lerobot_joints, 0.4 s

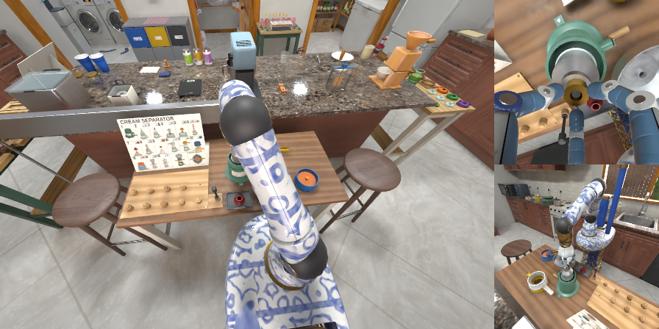R joints -36 37 -33 87 21 63 146, 554 125 227, -1 0 -100, -83 -55 1, 30, tips 0 -25 146, 21 10 146, -19 11 146. Torso joints 576. Base. Head -6 54. Camera 13 143 800, 58 -7 -81, -11 -99 0
{"j1.pos": -36.4, "j2.pos": 36.5, "j3.pos": -32.5, "j4.pos": 87.4, "j5.pos": 20.9, "j6.pos": 62.7, "j7.pos": 145.6, "grip.pos": 21, "thumb_x.pos": 0.0, "thumb_y.pos": -24.5, "thumb_z.pos": 145.6, "index_x.pos": 20.9, "index_y.pos": 10.0, "index_z.pos": 145.9, "middle_x.pos": -18.9, "middle_y.pos": 10.9, "middle_z.pos": 145.6, "t1.pos": 575.7, "forward.pos": 0.0, "left.pos": 0.0, "turn_left.pos": 0.0, "pan.pos": -6.5, "tilt.pos": 54.0}

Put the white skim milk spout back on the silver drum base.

{"j1.pos": -27.6, "j2.pos": 34.9, "j3.pos": -24.9, "j4.pos": 80.8, "j5.pos": 14.6, "j6.pos": 68.2, "j7.pos": 109.8, "grip.pos": 51, "thumb_x.pos": 0.0, "thumb_y.pos": -47.4, "thumb_z.pos": 146.7, "index_x.pos": 40.2, "index_y.pos": 23.2, "index_z.pos": 146.9, "middle_x.pos": -40.4, "middle_y.pos": 23.0, "middle_z.pos": 146.7, "t1.pos": 575.6, "forward.pos": 0.1, "left.pos": 0.0, "turn_left.pos": 0.0, "pan.pos": -6.5, "tilt.pos": 54.0}
